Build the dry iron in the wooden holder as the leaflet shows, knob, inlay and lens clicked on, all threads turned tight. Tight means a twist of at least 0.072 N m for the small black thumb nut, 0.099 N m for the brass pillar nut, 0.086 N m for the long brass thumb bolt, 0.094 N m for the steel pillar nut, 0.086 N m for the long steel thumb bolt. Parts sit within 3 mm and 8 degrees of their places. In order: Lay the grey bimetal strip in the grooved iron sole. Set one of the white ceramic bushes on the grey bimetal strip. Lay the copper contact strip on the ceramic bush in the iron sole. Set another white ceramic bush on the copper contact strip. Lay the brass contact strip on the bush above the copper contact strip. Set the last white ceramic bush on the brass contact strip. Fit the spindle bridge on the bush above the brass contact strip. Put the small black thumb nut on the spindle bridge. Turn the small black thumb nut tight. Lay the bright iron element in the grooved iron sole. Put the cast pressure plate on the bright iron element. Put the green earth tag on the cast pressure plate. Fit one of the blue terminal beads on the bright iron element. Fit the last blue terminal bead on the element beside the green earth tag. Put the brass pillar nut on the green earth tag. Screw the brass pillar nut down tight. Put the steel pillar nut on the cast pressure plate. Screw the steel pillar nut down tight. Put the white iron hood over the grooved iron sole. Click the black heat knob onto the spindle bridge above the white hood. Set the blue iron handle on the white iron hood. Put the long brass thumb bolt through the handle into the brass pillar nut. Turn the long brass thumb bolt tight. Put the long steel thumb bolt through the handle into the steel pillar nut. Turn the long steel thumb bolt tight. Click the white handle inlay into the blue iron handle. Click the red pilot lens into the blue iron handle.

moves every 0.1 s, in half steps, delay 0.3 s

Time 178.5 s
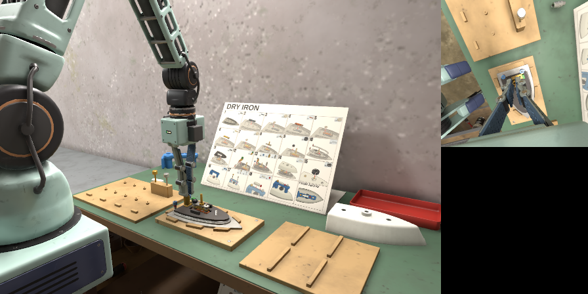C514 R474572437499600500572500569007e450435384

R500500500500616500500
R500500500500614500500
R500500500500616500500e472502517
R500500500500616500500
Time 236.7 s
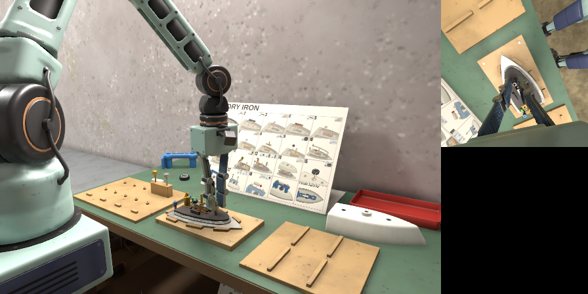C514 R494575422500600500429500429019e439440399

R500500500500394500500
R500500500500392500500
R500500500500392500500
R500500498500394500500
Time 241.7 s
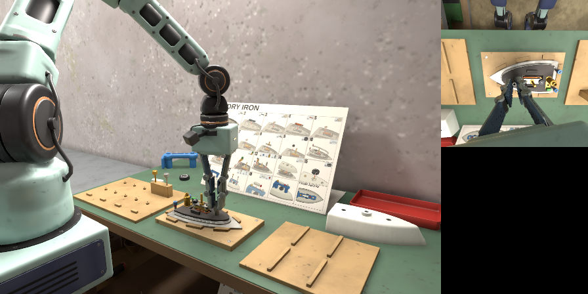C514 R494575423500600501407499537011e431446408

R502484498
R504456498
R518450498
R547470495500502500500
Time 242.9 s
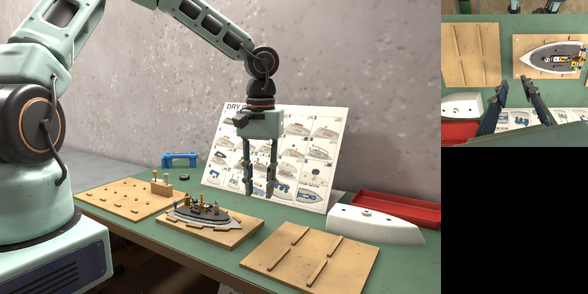C514 R522566420499600500408499538035e448452411

R616500489502502498500
R618500489
R614500489500502498500
R608500490
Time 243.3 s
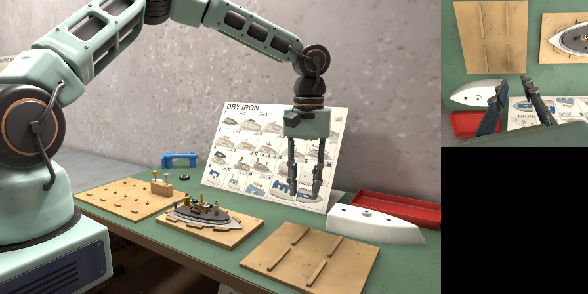C514 R548566417499600500408499539035e467464413

R586510492502502496500
R555526494
R526528499
R510514503
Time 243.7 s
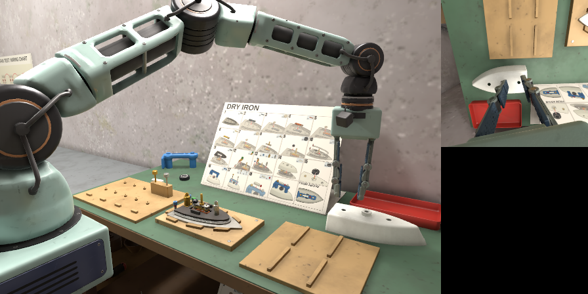C514 R570566415498600500408499540035e488479406

hold
hold
hold
hold
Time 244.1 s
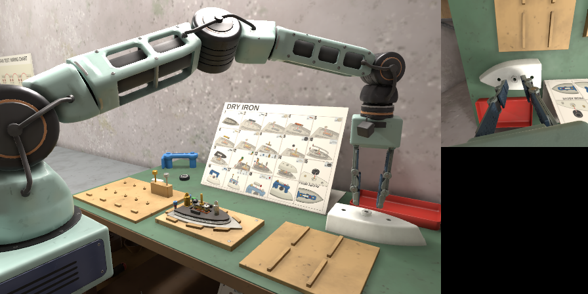C514 R581571414500600501409499541035e495486402

hold
hold
R500520500
R500538500
R500534500
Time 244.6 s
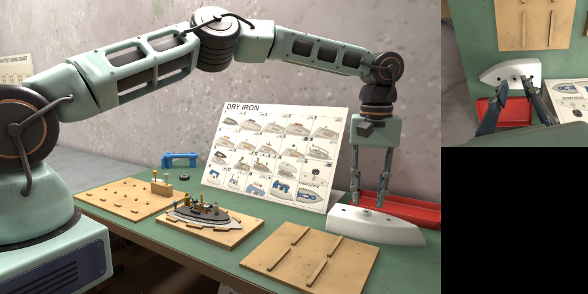C514 R581570414500600501409500541035e495486402

R500514500
R500502500
R500502500500500500465
hold
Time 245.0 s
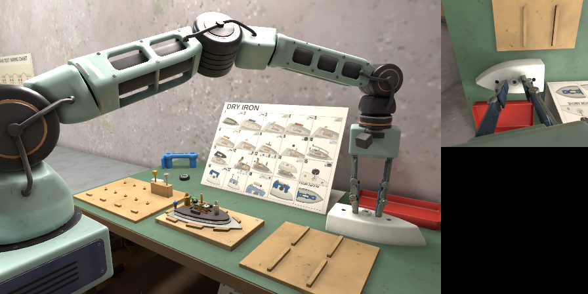C514 R581576414500600501409500541035e495488403

hold
hold
hold
hold
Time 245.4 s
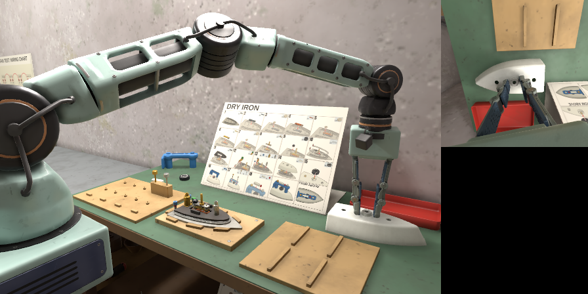C514 R581577414500600501409500541022e496488403

hold
hold
R500472500
R498446500
R490438501
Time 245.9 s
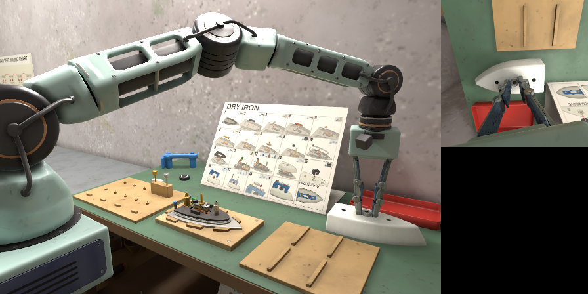C514 R581577414500600501409500541021e496488403

R477448503
R448464510e450452529
R418478515e425440542
R397484516500502500500
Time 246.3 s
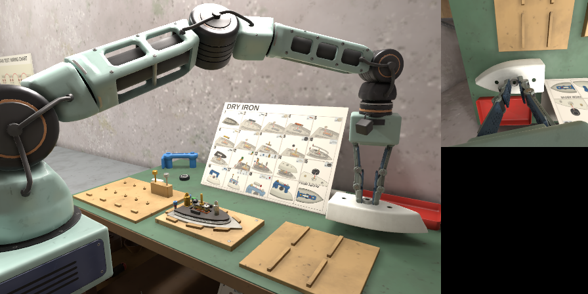C514 R580568414500600501409500541020e494484402

R387484517
R385484519
R385484519498502502500
R385484519
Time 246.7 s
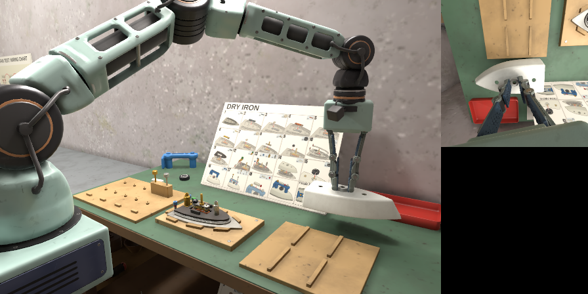C514 R564562417501600502409500541020e478470409

R385484517
R385484519500502502500e407454489
R387484519
R385486519
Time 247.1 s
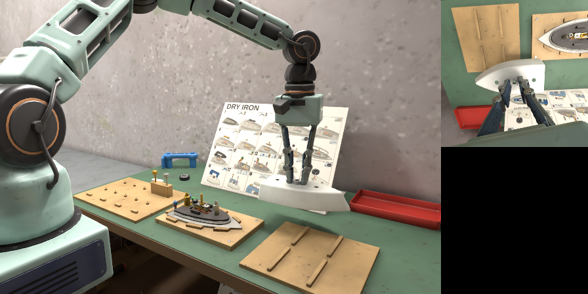C514 R538559421501600502409500543020e457455411

R385484519500502502500
R387484519
R391486518
R410498516500500500500
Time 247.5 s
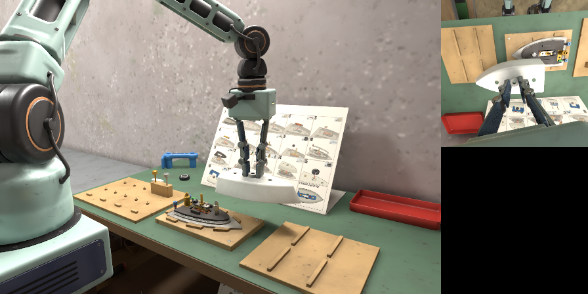C514 R513555425501600502410500543020e436445406

R434514513
R465538508
R488554503
R500542500
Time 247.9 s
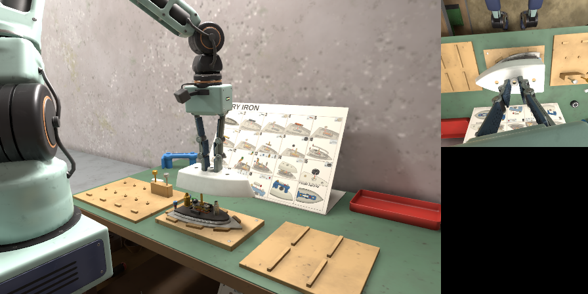C514 R489553428502600503410500544020e420438396

R502520500
R500506500
hold
hold
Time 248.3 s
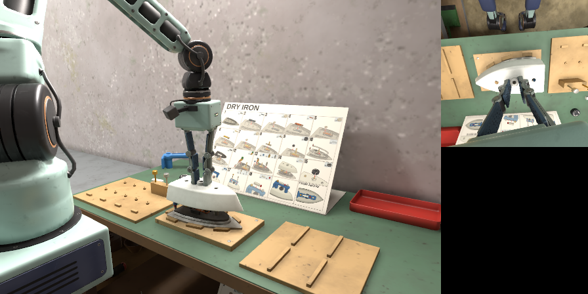C514 R485562429501600502410500544020e420440399

hold
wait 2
R500502500498500502500
R498506500498500504500
R500516502
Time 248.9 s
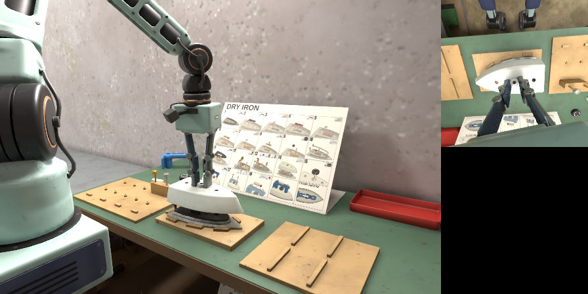C514 R485563429501600503410500544020e420440400

R500522500
R500524498
R500520500
R500512500
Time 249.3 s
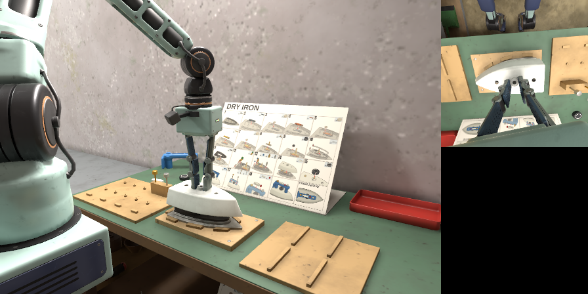C514 R485566430500600501410499544020e421441402

R500506500
R500506500
R500506500
R500506500
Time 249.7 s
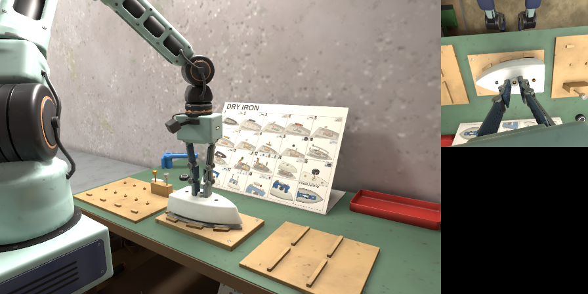C514 R485570429500600501410499544020e422443404

hold
hold
R500500500
hold
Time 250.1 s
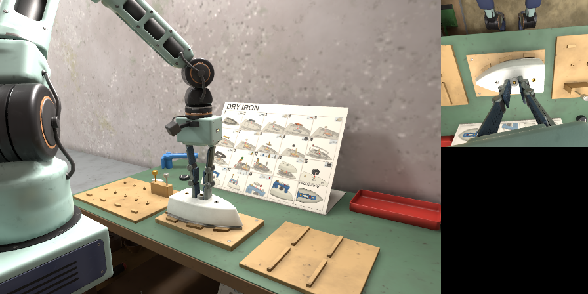C514 R485571429500600501410499544020e423444405

hold
R500502500
R500504500
R500504500
R500504500
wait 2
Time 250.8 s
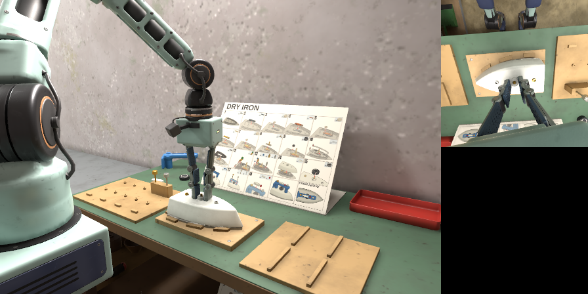C514 R485572429500600501410499544020e423444406

R500502500500500500510
R500502500500500500508
hold
hold
R498486500
